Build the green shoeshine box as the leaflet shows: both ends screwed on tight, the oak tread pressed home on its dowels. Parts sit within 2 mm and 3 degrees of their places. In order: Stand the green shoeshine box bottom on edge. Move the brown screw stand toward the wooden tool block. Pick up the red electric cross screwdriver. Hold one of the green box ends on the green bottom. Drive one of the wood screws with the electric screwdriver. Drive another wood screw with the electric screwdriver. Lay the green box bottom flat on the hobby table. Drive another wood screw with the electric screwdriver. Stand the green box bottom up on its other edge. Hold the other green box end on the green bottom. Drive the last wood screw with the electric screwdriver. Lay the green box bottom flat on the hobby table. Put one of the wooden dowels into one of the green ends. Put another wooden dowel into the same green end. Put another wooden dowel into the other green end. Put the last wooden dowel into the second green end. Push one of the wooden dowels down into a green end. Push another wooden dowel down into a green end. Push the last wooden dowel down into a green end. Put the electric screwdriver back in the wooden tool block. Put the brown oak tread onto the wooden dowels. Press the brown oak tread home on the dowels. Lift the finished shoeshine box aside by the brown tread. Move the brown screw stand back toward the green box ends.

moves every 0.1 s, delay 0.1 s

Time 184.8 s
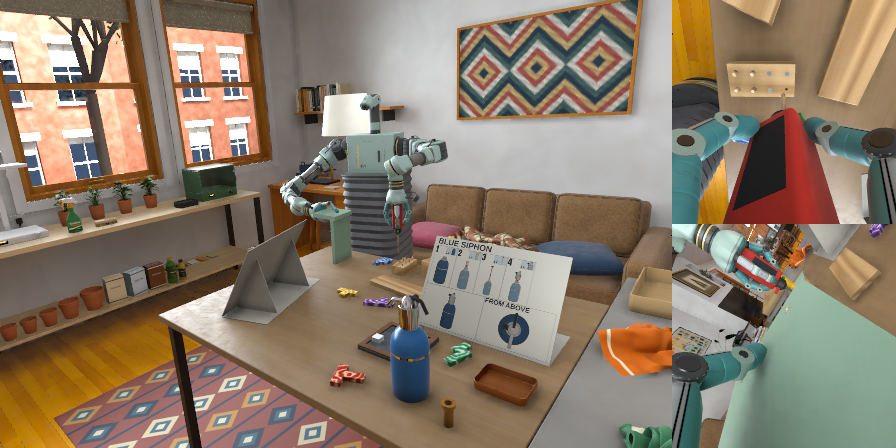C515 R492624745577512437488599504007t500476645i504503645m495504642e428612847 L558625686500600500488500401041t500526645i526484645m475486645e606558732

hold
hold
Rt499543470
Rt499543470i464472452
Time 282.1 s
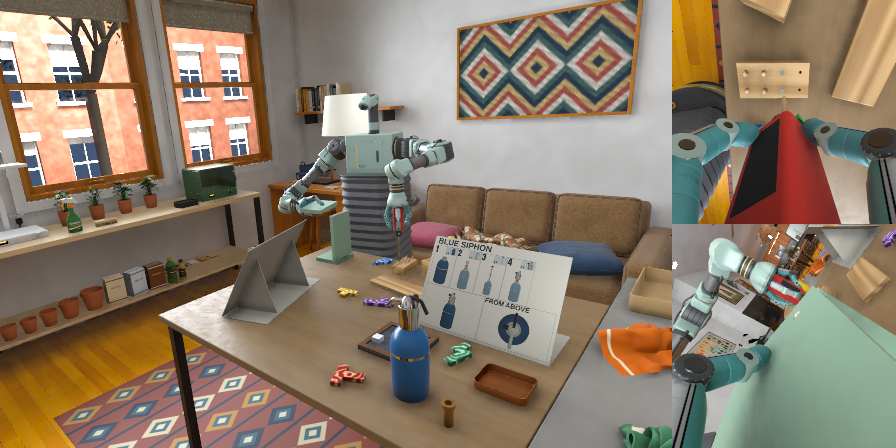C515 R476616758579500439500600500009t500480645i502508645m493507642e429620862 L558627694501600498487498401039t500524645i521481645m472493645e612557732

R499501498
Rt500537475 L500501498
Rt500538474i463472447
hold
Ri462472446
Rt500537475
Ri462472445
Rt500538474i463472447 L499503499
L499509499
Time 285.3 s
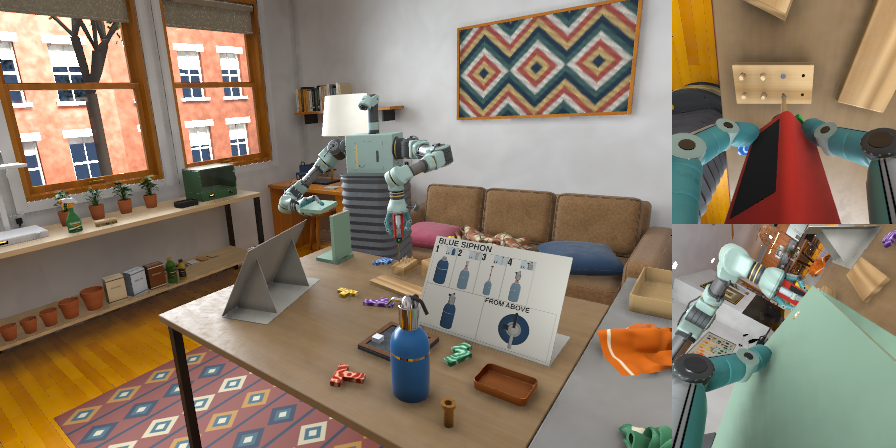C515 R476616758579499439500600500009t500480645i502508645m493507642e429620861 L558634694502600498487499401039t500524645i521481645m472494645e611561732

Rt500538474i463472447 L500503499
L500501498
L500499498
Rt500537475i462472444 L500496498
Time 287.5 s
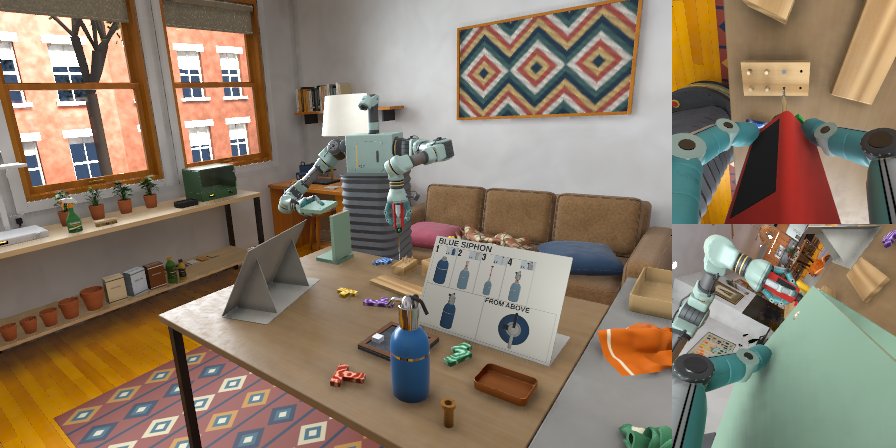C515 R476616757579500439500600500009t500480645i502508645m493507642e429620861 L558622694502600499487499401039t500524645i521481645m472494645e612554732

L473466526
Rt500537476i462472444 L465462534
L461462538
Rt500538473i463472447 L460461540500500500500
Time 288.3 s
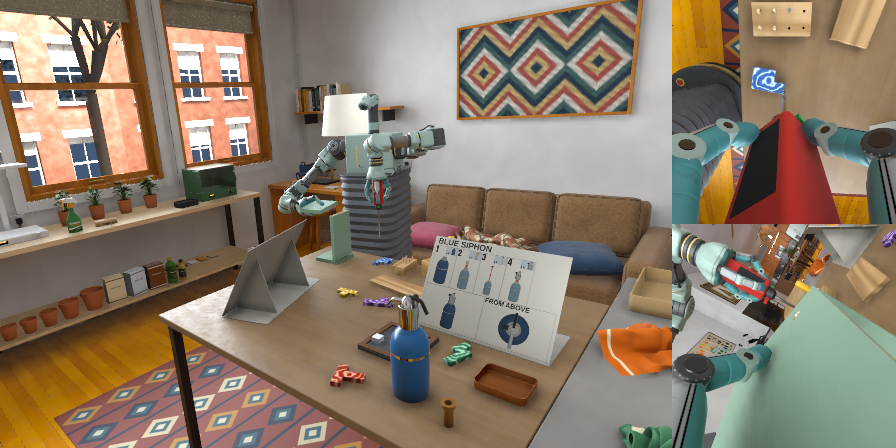C515 R476616757579500439500600500009t500480645i502508645m493507642e429620861 L536598716502600498487498401039t500524645i521481645m472494645e600539732

Rt500538473i463472447 L459461540
L459461541
L460461540500500500500
L460462540
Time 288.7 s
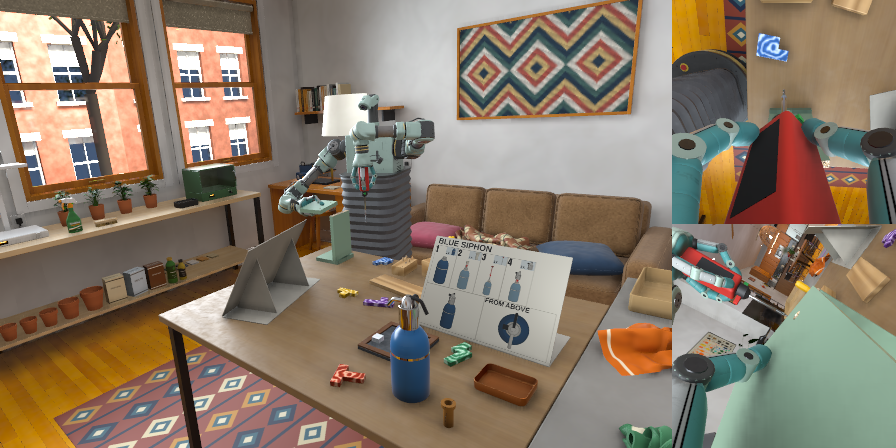C515 R476616758579499439500600500009t500480645i502508645m493507642e429620861 L523585730502600498487498401039t500524645i521481645m472494645e588531735

Rt500537475i462472443 L460461540
L460462540
Rt500538473i463472447 L465466536
L471472529
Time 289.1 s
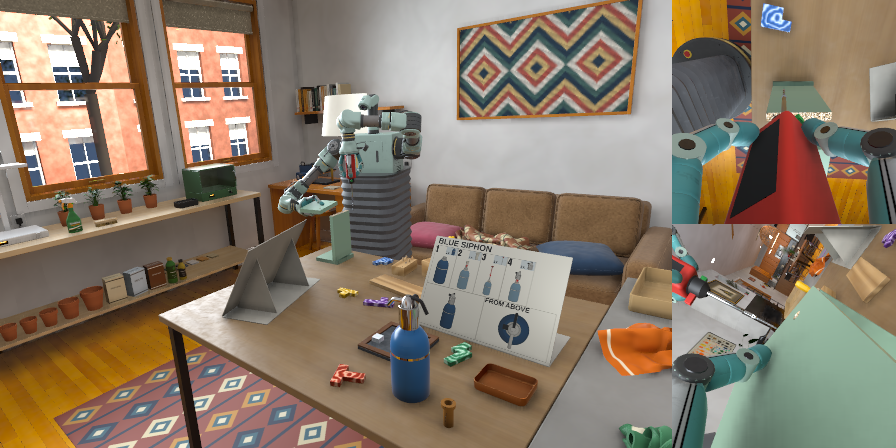C515 R476616758579499439501600500009t500480645i502507645m492507642e429620861 L509572743502600498487498401039t500524645i521481645m472494645e574522740

L481482518
L491490509
hold
hold
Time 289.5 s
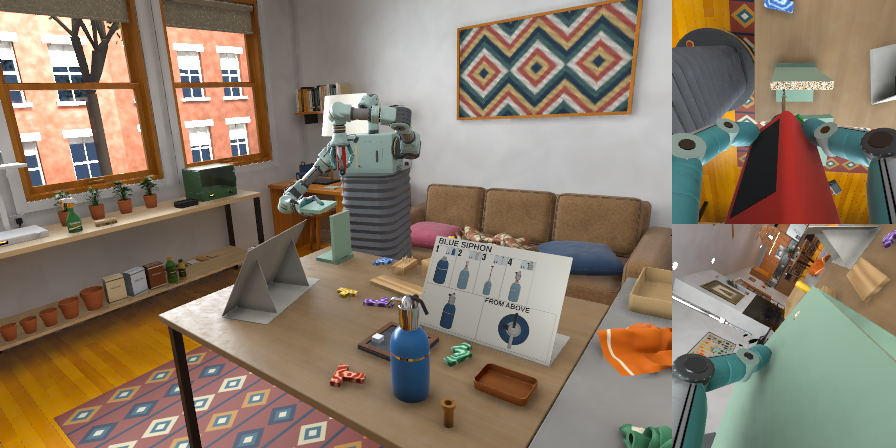C515 R476616758579499439501600500009t500480645i502508645m493507642e429620861 L503566750502600498487498401039t500524645i521481645m472494645e569519743

L500500498
hold
R501501497500500501500
R505501494498499503500
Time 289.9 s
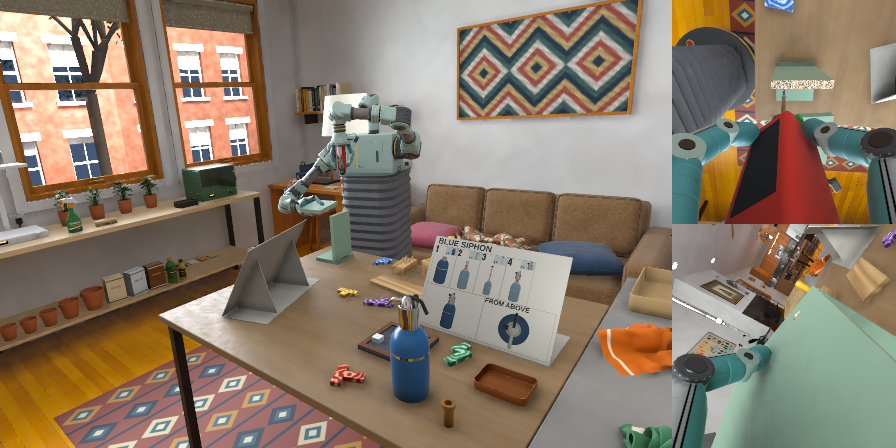C515 R476616758579499439501600500009t500480645i502508645m493507642e429620861 L503566750502600498487498401039t500524645i521481645m472494645e569519743

R512501488496499506500
R520501482494498510500
R525501477493498511500 L500500498
R524501478
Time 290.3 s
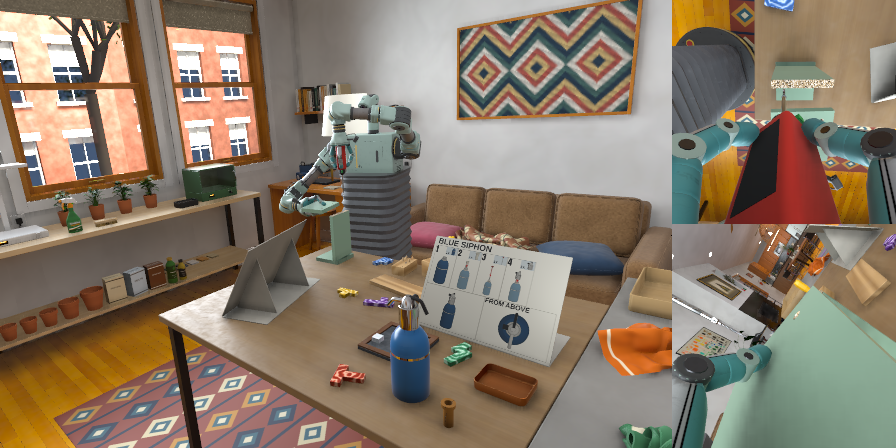C515 R479616755580501440495600496009t500480645i502508645m493507642e430620858 L503566750502600498487498401039t500524645i521481645m472494645e569519743

R521502481497499505500
R517502484499500502500 L499500499
R516502486
R513502488 L499500499
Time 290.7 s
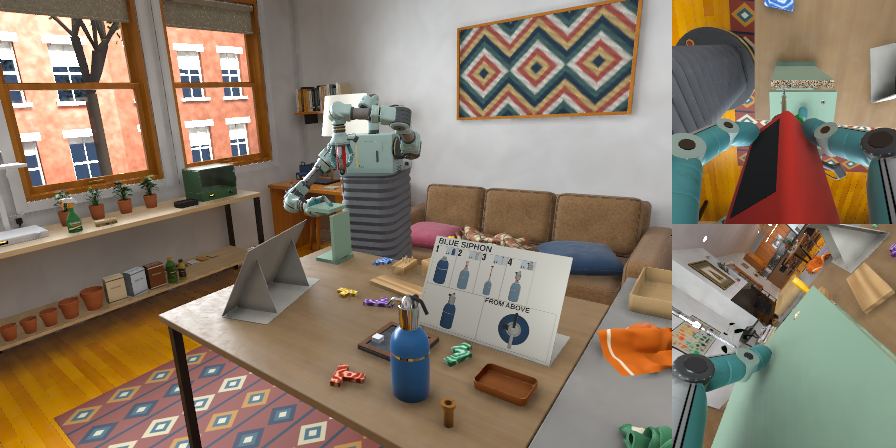C515 R487617749581504441488599491009t500480645i502508645m493507642e432621851 L503566750502600498487498401039t500524645i521481645m472494645e569519743

R510502491 L499500499501500500500
R506502494
R502502496
hold
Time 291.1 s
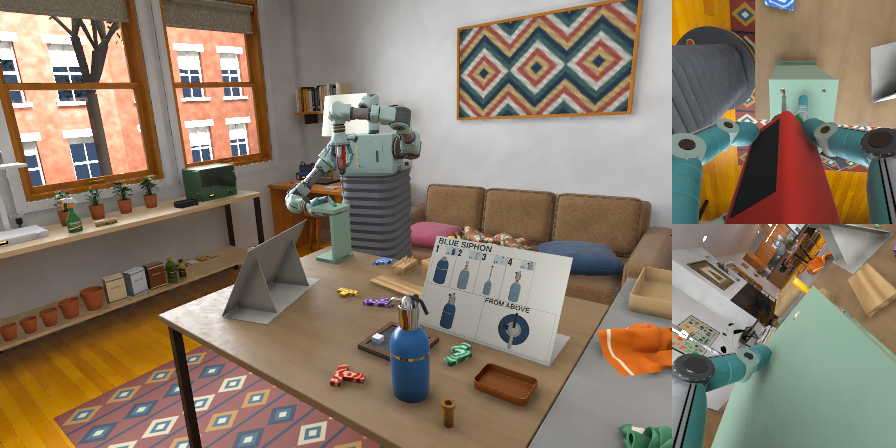C515 R491617746580504441488599491009t500480645i502508645m493507642e434621848 L502566750502600498487499401039t500524645i521481645m472494645e569519743

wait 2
L500500498
hold
R501502498
L501500498
hold
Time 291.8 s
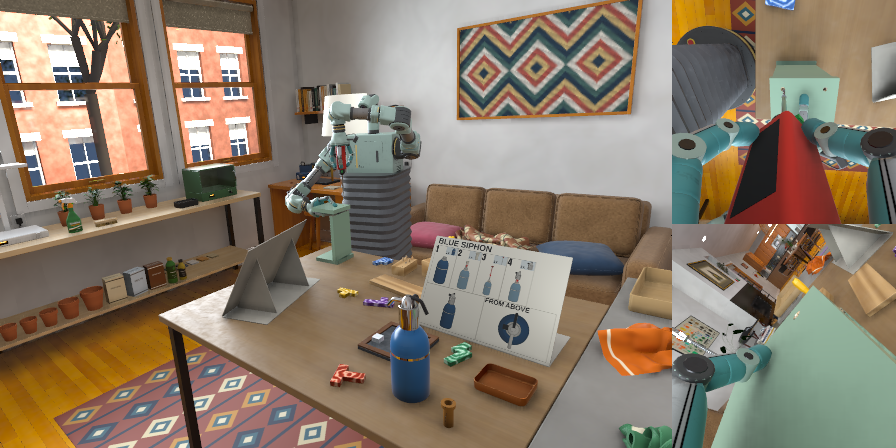C515 R491617746580504441488599491009t500480645i502508645m493507642e434621848 L503566750502600499487499401039t500524645i521481645m472494645e569519743

hold
L500500498
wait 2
R500503497
R501505496501500501500
R502506495
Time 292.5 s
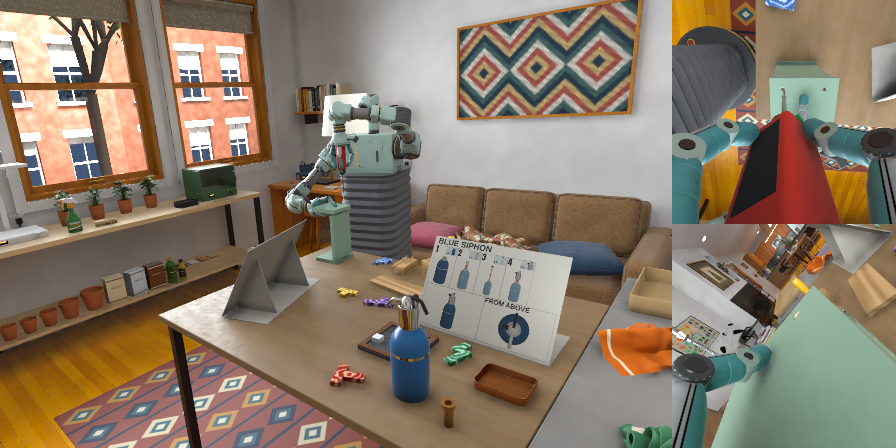C515 R491617746580504441488599491009t500480645i502508645m493507642e434621848 L503566750502600499487499401039t500524645i521481645m472494645e569519743

R502506495502499501500
hold
R500503497
hold
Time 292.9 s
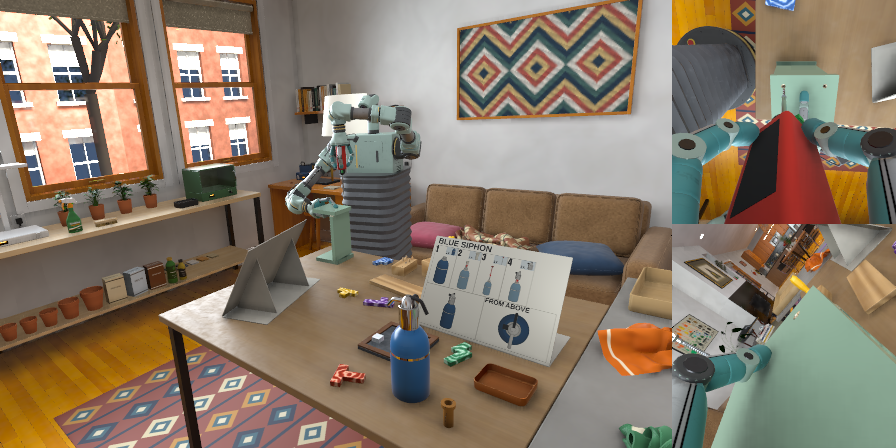C515 R492618745581506441487599492009t500480645i502508645m493507642e434621847 L503566750502600499487499401039t500524645i521481645m472494645e569519743

hold
hold
R500503497500501501500
R500504497
R500505497
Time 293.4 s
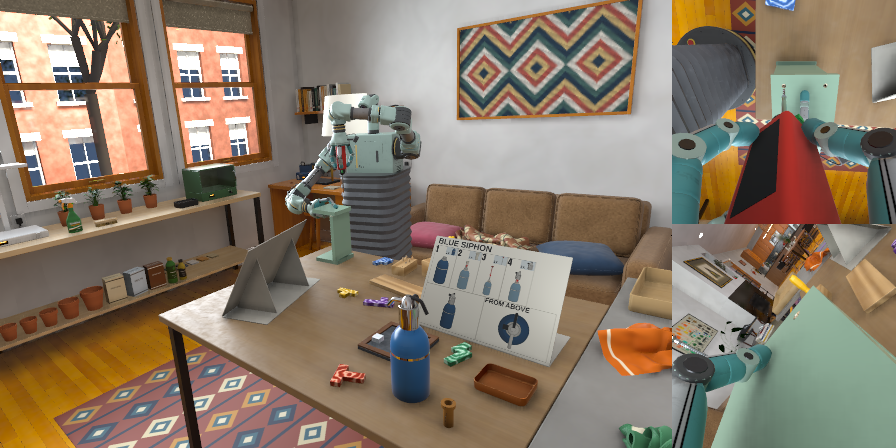C515 R492619745580506441487599492009t500480645i502508645m493507642e434621847 L503566750502600499487499401039t500524645i521481645m472494645e569519743

R500505498501500502500
R500506498502500503500t500537475i462472443
R500507499503501504500
R500509499503501505500
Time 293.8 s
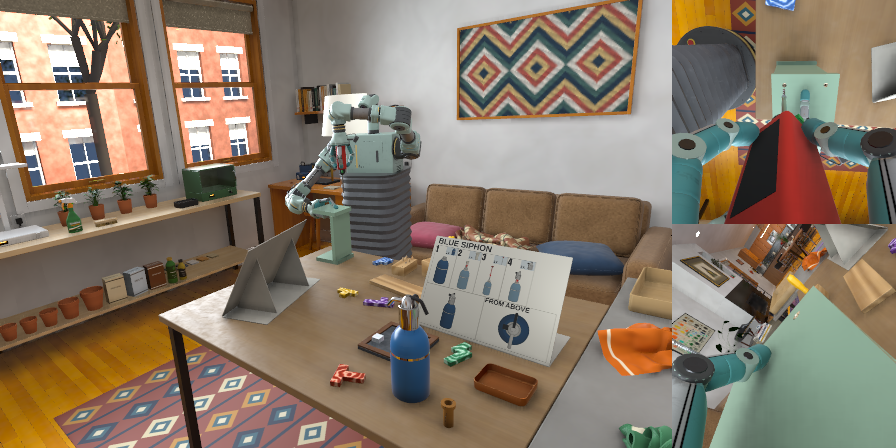C515 R492619745580508441485599493009t500480645i501507644m492506642e434620846 L503566750502600498487499401039t500524645i521481645m472494645e569519743

R500509499503501504500
R500510498503500504500
R500510498503500503500i463473444
R500510498503500503500
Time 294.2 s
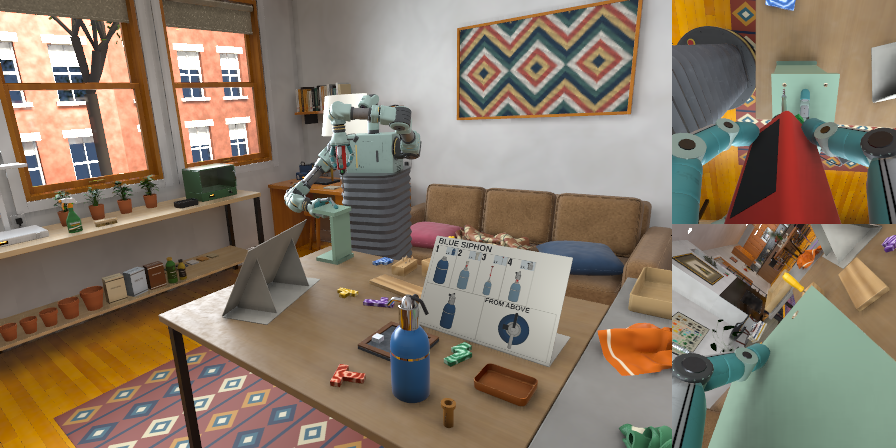C515 R492619745579511440482598494008t500479645i501506644m492505642e433619846 L503566750502600498487499401039t500524645i521481645m472494645e569519743

hold
hold
hold
L499504497
R500510499 L499508497
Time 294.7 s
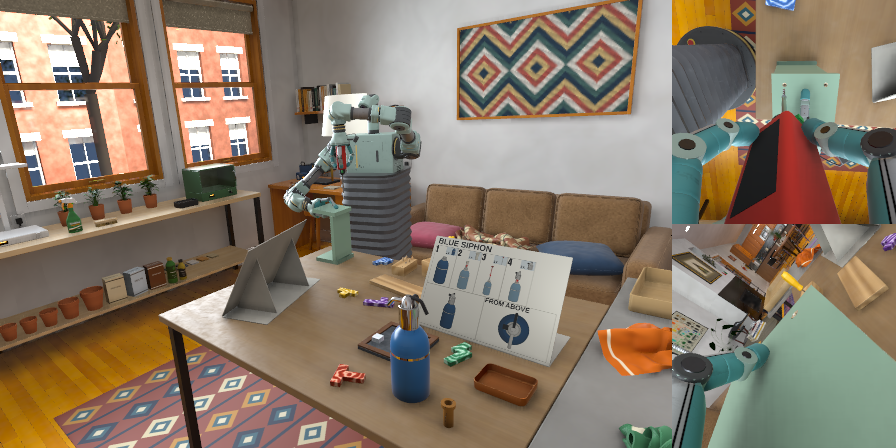C515 R492619745579511440482598495008t500478645i501506644m492505642e433619846 L503566750502600498487499401039t500524645i521481645m472494645e569519743

L499514497
L500517496
L500517497
L500515497
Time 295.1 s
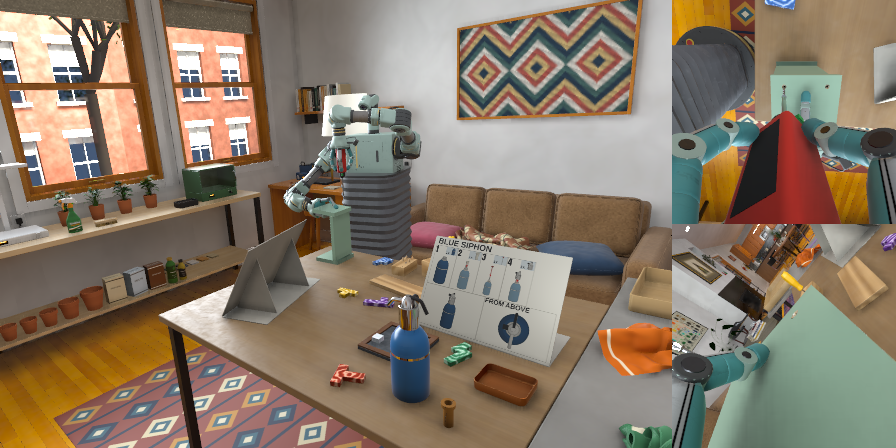C515 R492619745579511440482598495008t500478645i501506644m492505642e433619846 L503571750502600499487499401039t500524645i521481645m472494645e569522741

Rt500539475 L500514498500500500500
L500513498
L500512498
Ri463474443 L499510497
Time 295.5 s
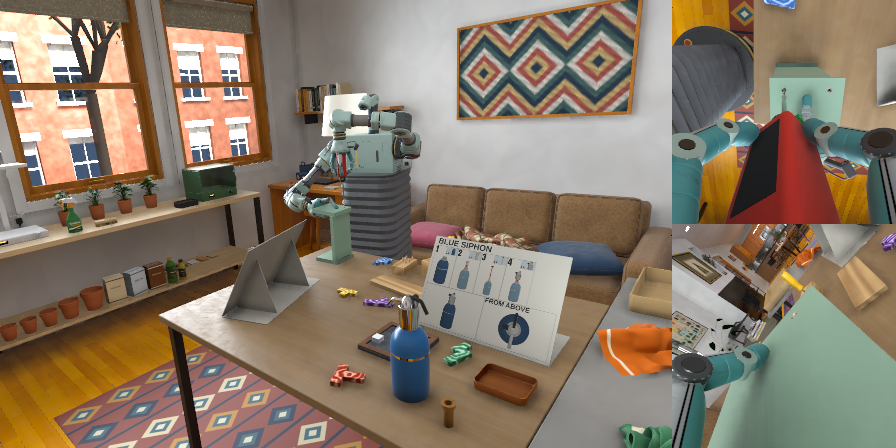C515 R492619745579511440482598495008t500478646i501506644m492505642e433619846 L503575750502600498487499401039t500524645i521481645m472494645e569525740

L499507497
hold
hold
L500501498
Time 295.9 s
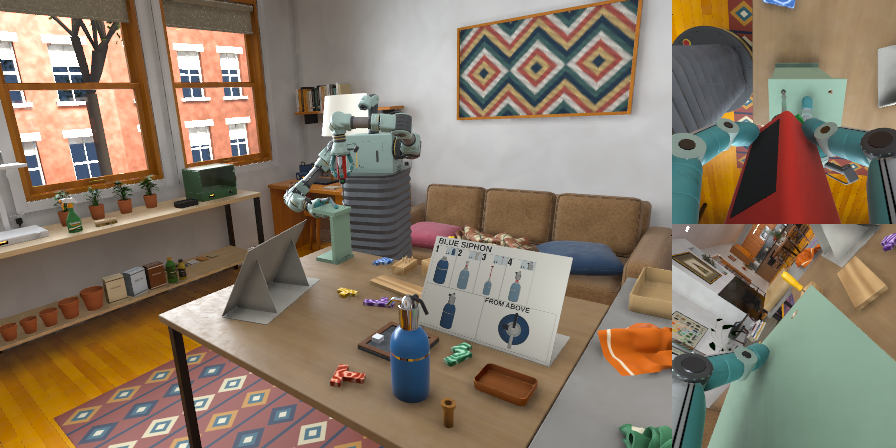C515 R492619745579511440482598495008t500478646i501506644m492505642e433619846 L503576750502600498487499401039t500524645i521481645m472494645e569526740

hold
hold
L500502498
L500504498
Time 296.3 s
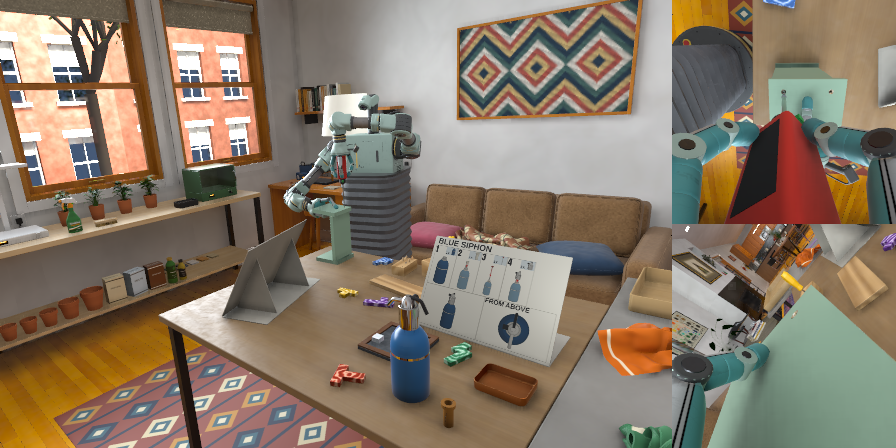C515 R492619745579511440482598495008t500478646i501506644m492505642e433619846 L503577750502600498487499401039t500524645i521481645m472494645e569526740

L500507497t499463476m552520455
L500509497
L500510497
L500511498
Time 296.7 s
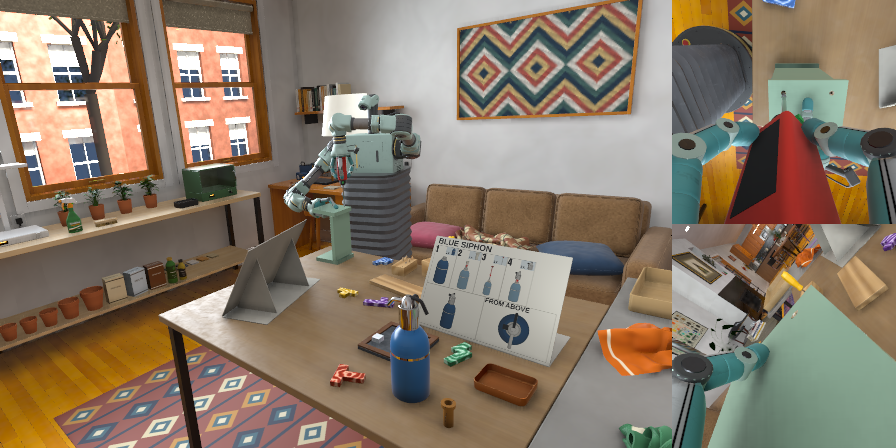C515 R492619745579511440482598495008t500478646i501506644m492505642e433619846 L503578750502600498487498401039t500524645i521481645m472494645e569527739

hold
hold
hold
L499510496
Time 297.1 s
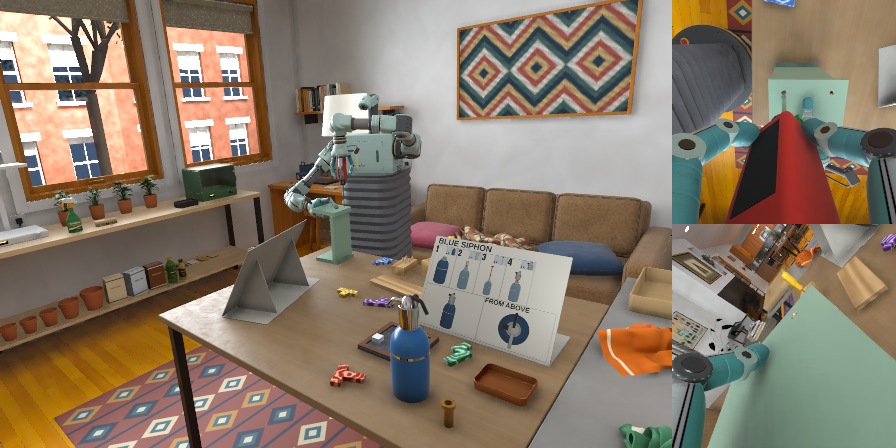C515 R492619745579511440482598495008t500478646i501506644m492505642e433619846 L503578750502600498487498401039t500524645i521481645m472494645e569528739

hold
hold
L500510496
Rt500538476
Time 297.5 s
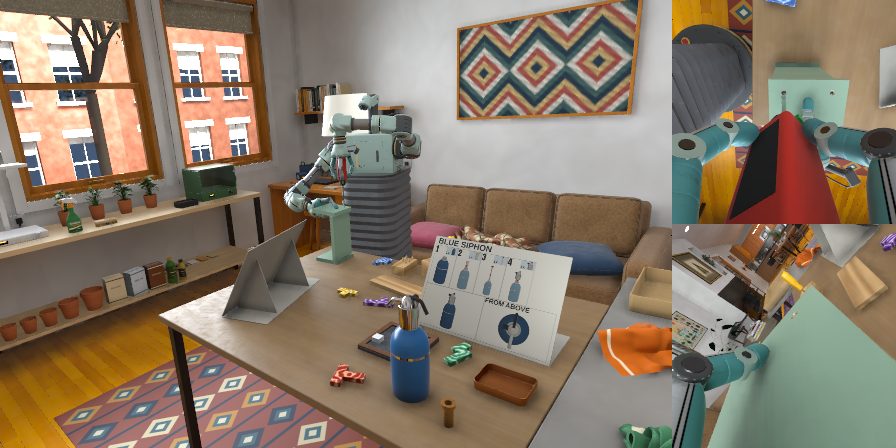C515 R492619745579511440482598495008t500478646i501506644m492505642e433619846 L503579750502600498488499401039t500524645i521481645m472494645e569528739

L500510497
L499510497
L499510497
hold
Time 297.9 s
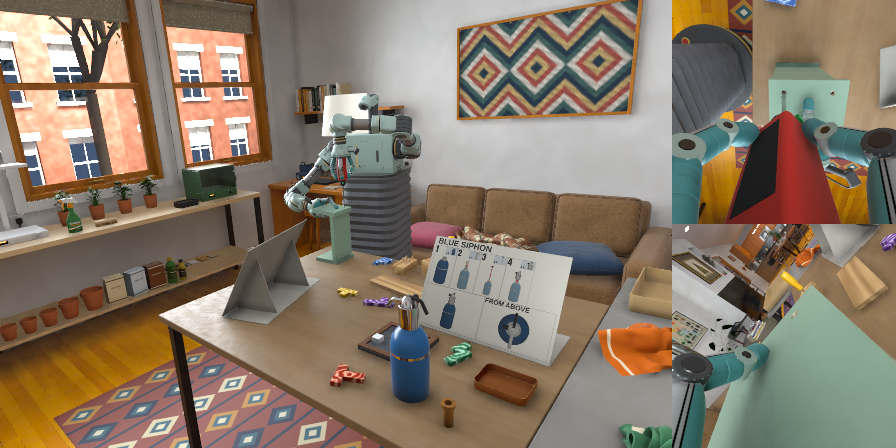C515 R492619745579511440482598495008t500478646i501506644m492505642e433619846 L503579750502600498488499401039t500524645i521481645m472494645e569528739

Ri463474442 L500510496
hold
L500510496
hold
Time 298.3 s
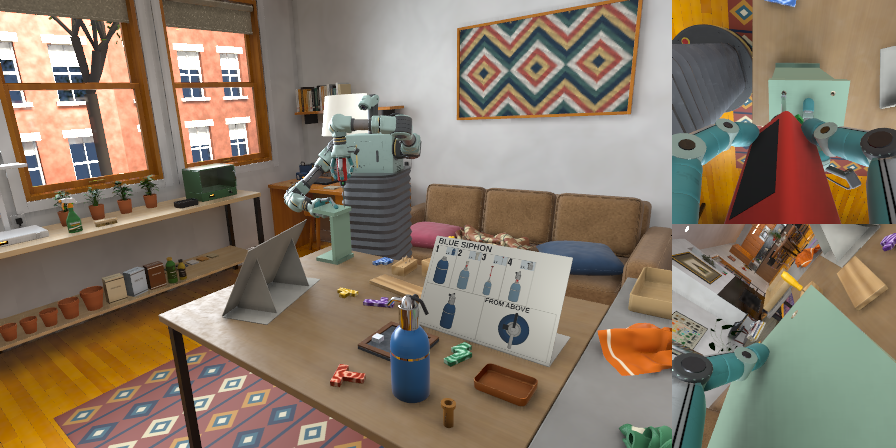C515 R492619745579511440482598495008t500478646i501506644m492505642e433619846 L503579750502600498488499401039t500524645i521480645m472494645e569528739

hold
hold
hold
hold
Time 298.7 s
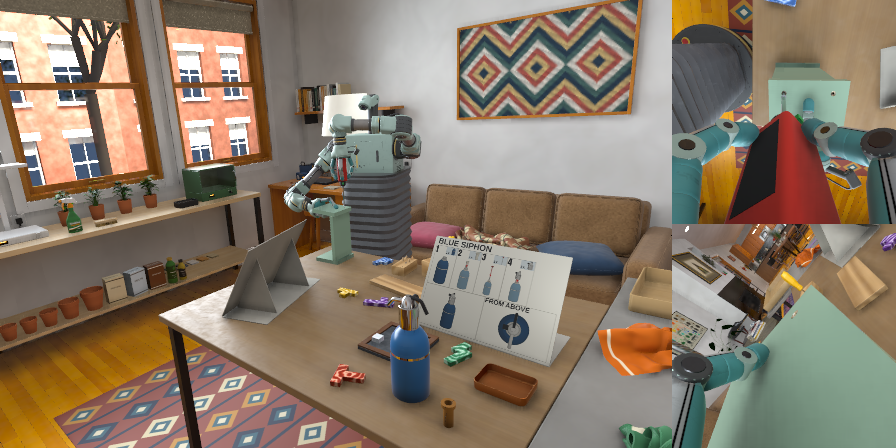C515 R492619745579511440482598495008t500478646i501506644m492505642e433619846 L503579750502600499488499401039t500524645i521480645m472494645e569528739

hold
hold
hold
hold
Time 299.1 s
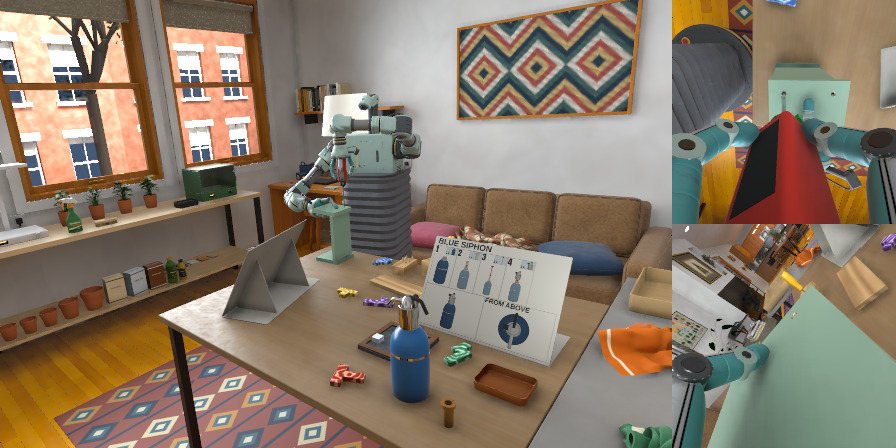C515 R492619745579511440482598495008t500478646i501506644m492505642e433619846 L503579750502600499488499401039t500524645i521480645m472494645e569528739

L499505497
L499501497
L499494497
L501486496
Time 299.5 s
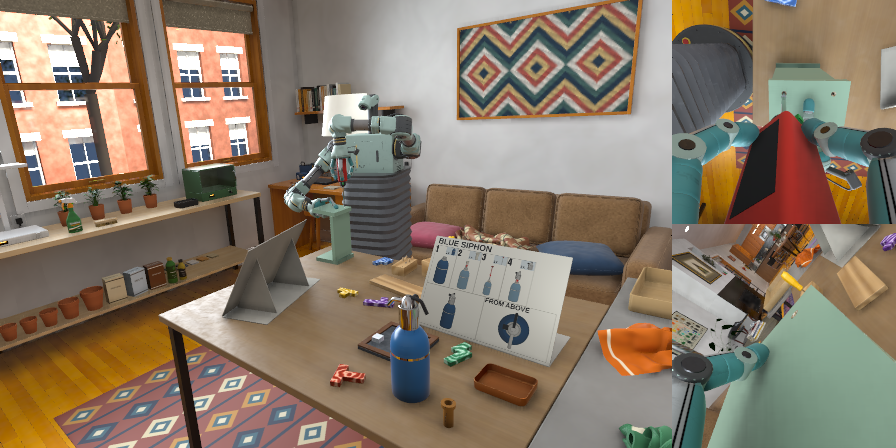C515 R492619745579511440482598495008t500478646i501506644m492505642e433619846 L503579750502600499488499401039t500524645i521481645m472493645e569528739

L506482491
L514484483
L527496471
L537510460
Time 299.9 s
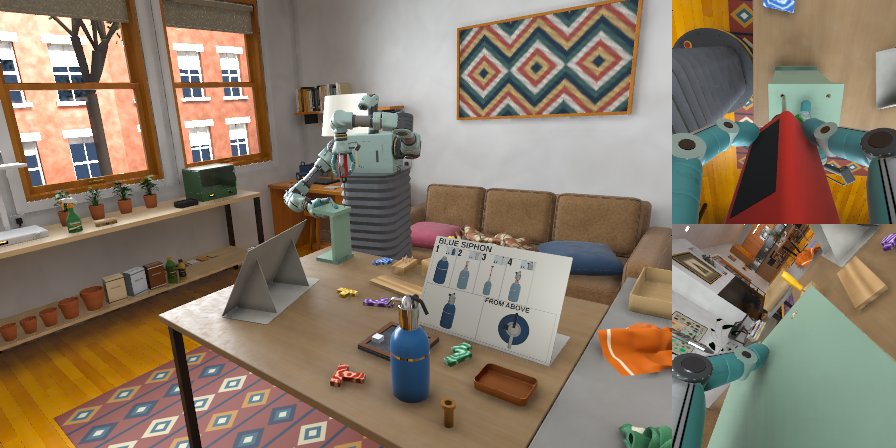C515 R491619745579511440482598494008t500478646i501506644m492505642e433619846 L505574747502600498487499401039t500524645i521481645m472494645e571525740

L544519453
L546524450
L545527451
L544530452501500499500
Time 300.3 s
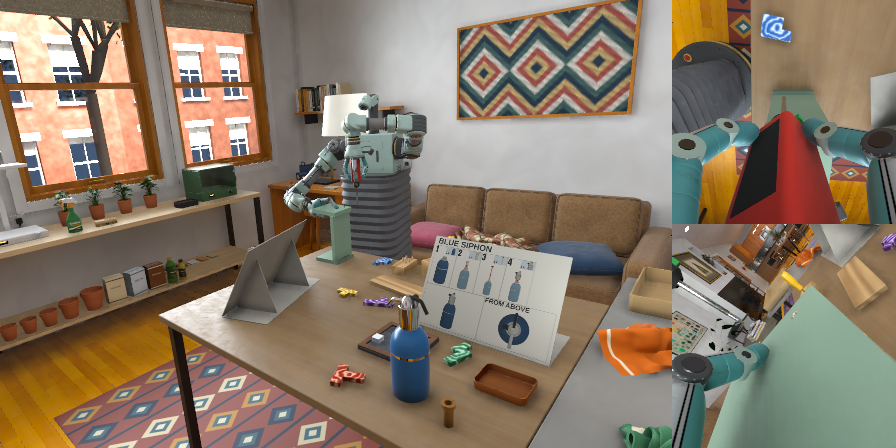C515 R492619745579511440482598495008t500478646i501505644m492505642e433619846 L522581731502600498487499401039t500524645i521481645m472494645e588529735

L543533453
L541535454
L540538456
L538540458
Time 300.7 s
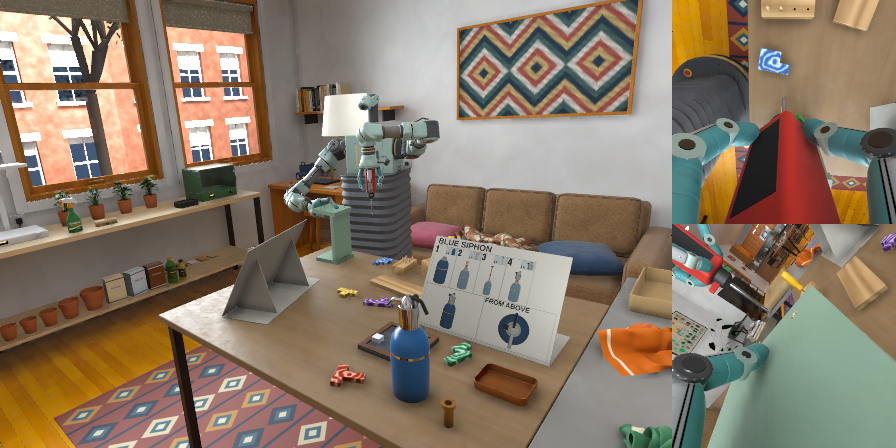C515 R492619745579511440482598495008t500478646i501505644m492505642e432619846 L536592717503600499487500401039t500524645i521481645m472494645e600536733

L537543460
Rt499538476 L536545460499500500500
Rt499538476 L535547461
Rt499538476 L535548461
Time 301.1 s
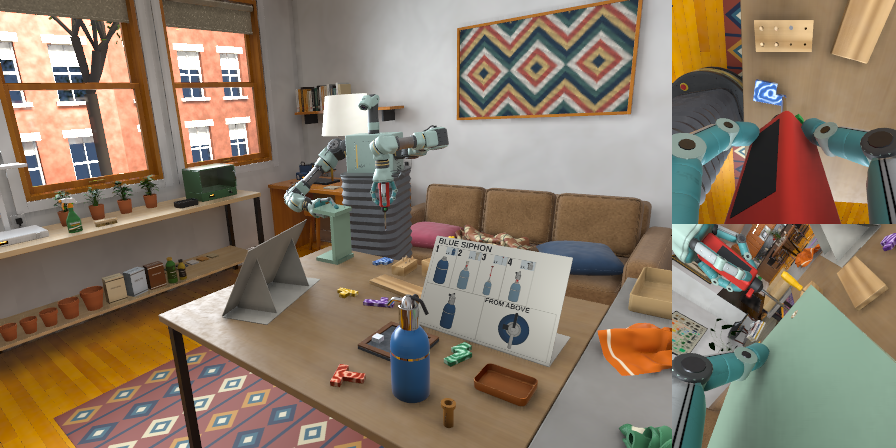C515 R492619745579511440482598495008t500478646i501505644m492505642e432619846 L549607705503600499487499401039t500524645i521481645m472494645e609545732

Rt499538476 L535549461
Rt499538476 L535548462
Rt499538476 L530541467499500500500
Rt499538476 L523532474
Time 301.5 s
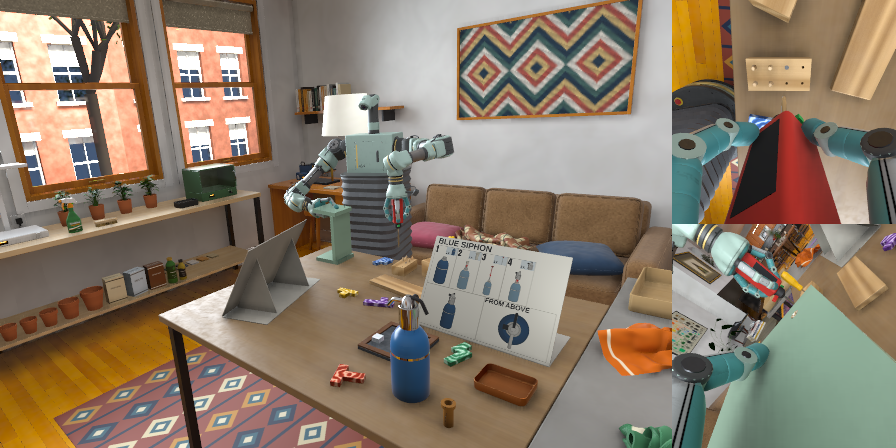C515 R492619744579512440482598495008t500478646i501505644m492505642e432619846 L561622693503600499487499401039t500524645i521481645m472494645e613554732

Rt499538476 L514519483
Rt499538476 L506510491
Rt499538476
Rt499538476
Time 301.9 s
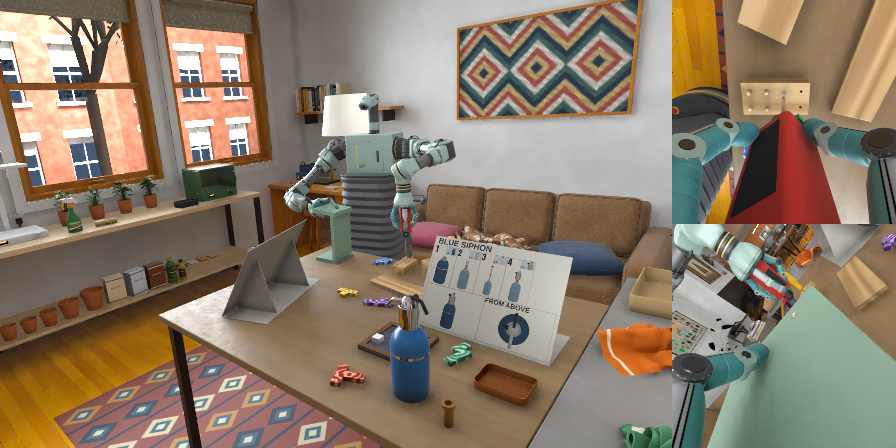C515 R492619744579512440482598495008t500478646i501505644m492505642e432619846 L565627689502600498487499401039t500524645i521481645m472494645e614557732

Rt499538476
Rt499538476
Rt499538476 L499504498
Rt499538476 L498511499
Rt499538476 L498516499
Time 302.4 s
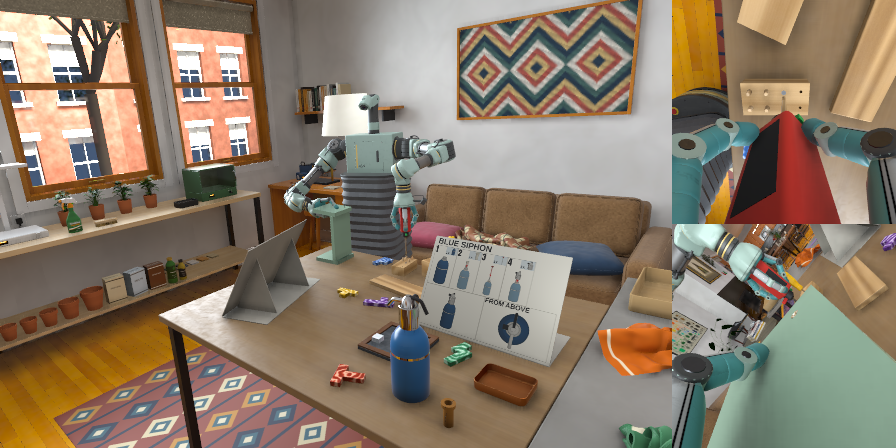C515 R492619745579511440482598495008t500478646i501505644m492505642e432619846 L565627690502600498487498401039t500524645i521481645m472494645e614557732

Rt499538476 L497517499501500501500
Rt499538476 L498513498
Rt499538476
Rt499538476 L499503498500500500500
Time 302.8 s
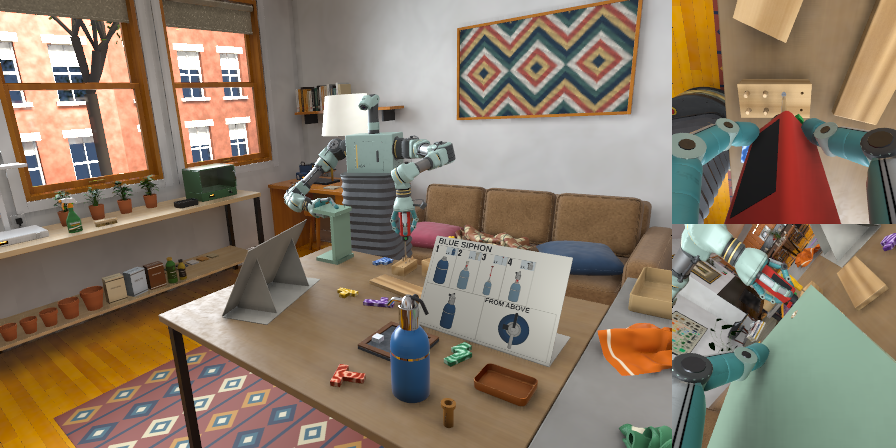C515 R492619745579511440482598495008t500478646i501505644m492505642e432619846 L564632690502600499487499401039t500524645i521481645m472494645e614560732

Rt499538476
Rt499538476 L499501498
Rt499538476
Rt499538476
Rt499538476
Rt499538476 L498502498
Rt499538476
Rt499538476
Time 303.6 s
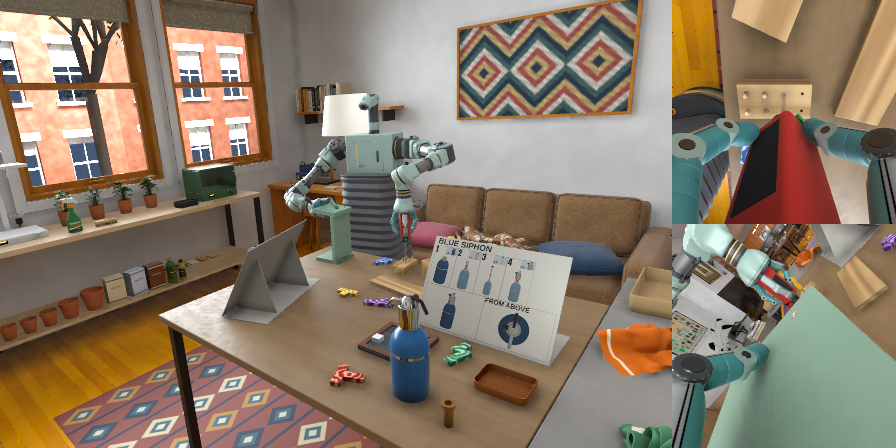C515 R492619745579511440482598495008t500478646i501505644m492505642e432619846 L564632690502600498487499401039t500524645i521481645m472494645e614560732

Rt499538476
Rt499538476
Rt499538476i463474441
Rt499538476
Rt499538476
Rt499538476
Rt499538476 L499500497
Rt499538476
Rt499538476
Rt499538476
Rt499538476
Rt499538476
Rt499538476
Rt499538476 L499502498
Rt499538476 L499504498
Rt499538476 L499506498
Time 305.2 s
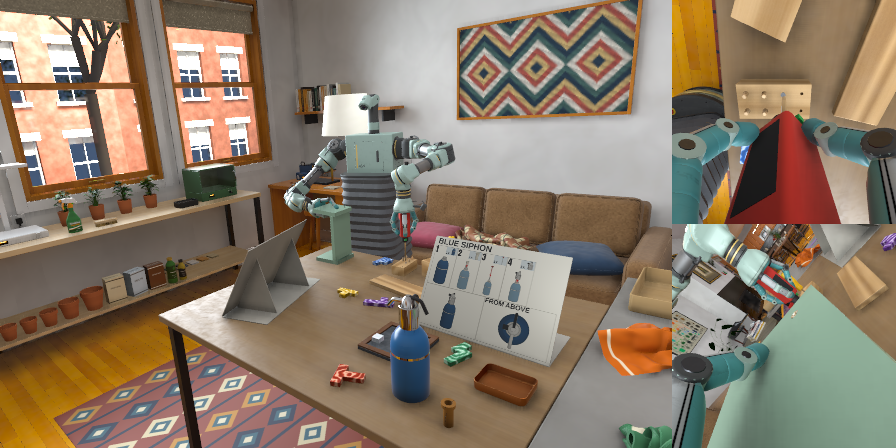C515 R492619745579511440482598495008t500478646i501505644m492505642e432619846 L564633690502600498487499401039t500524645i521481645m472494645e613560732

Rt499538476 L499507498
Rt499538476 L499507498
Rt499538476 L500508498
Rt499538476
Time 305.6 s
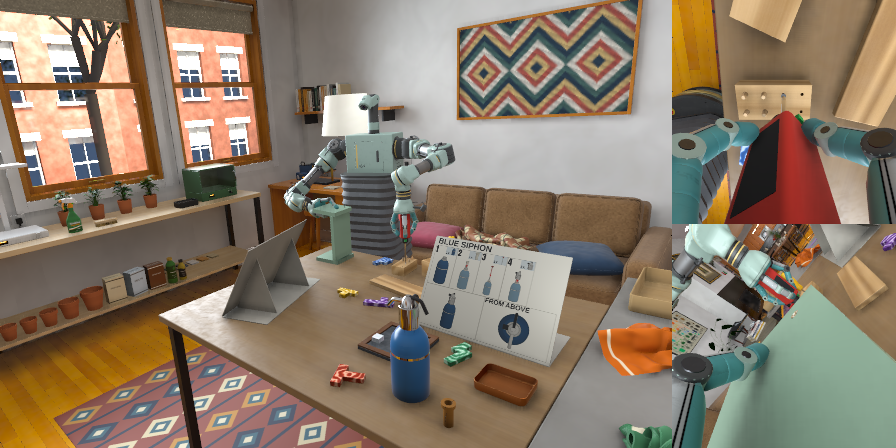C515 R492619745579511440482598495008t500478646i501505644m492505642e433619846 L564634690502600498487499401039t500524645i521481645m472494645e613561732

Rt499538476
Rt499538476 L499505498500500499500
Rt499538476
Rt499538476
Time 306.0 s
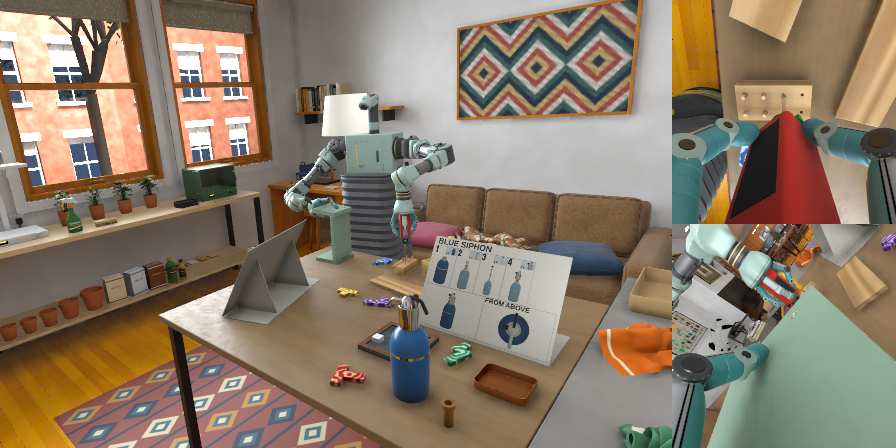C515 R492619745579511440482598495008t500478646i501505644m492505642e433619846 L564634690502600498487498401039t500524645i521481645m472494645e613561732

Rt499538476
Rt499538476
Rt499538476 L500506497
Rt499538476
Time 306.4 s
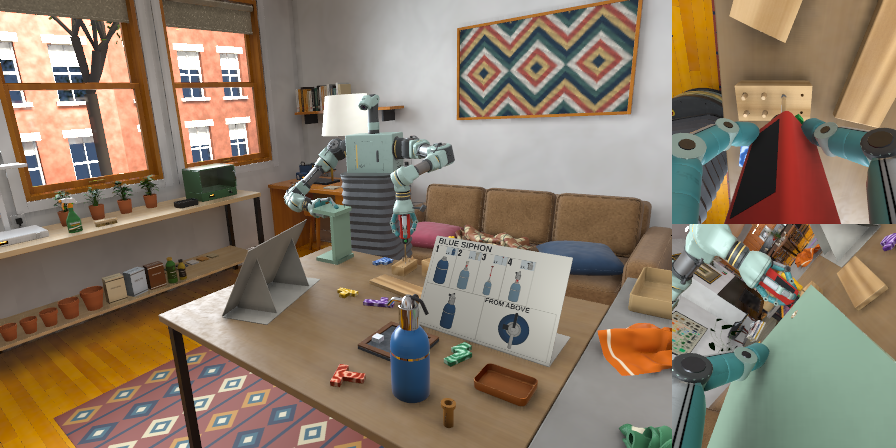C515 R492619745579511440482598495008t500478646i501505644m492505642e433619846 L564634690502600498487498401039t500524645i521481645m472494645e613561732

Rt499538477
Rt499538477
Rt499538477
Rt499538476 L500505498
